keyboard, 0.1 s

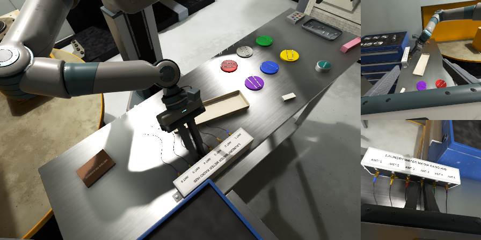R -2 569 237, 30 77 -57, -79 -14 -60, 15. L 299 306 615, -72 38 -58, -64 -4 77, 128. Camera 600, -8 84 54, 100 10 0

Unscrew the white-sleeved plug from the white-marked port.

R> i6 l8
